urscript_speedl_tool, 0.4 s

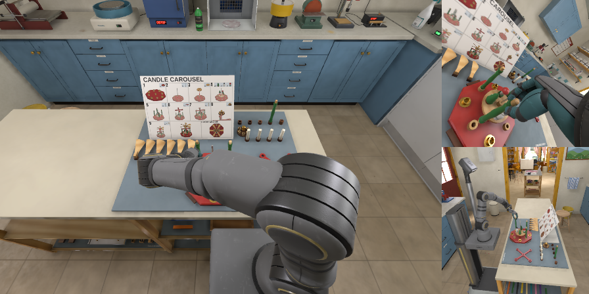R -89 518 331, 7 99 12, 50 -14 85, 10, tips 13 28 104, 20 50 105, 5 50 105. Base. Head 0 52. Camera 723, 0 78 62, 100 0 0

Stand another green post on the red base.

speedl(in_tool([0.000, 0.000, 0.005, 0.00, 0.00, 0.00]), a=5)
rq_move(255)
set_thumb([-0.002, 0.002, 0.000])
set_index([-0.002, -0.003, -0.001])
set_middle([0.000, 0.000, 0.000])
set_base([0.000, 0.000, 0.000])
set_head([0.00, 0.00])
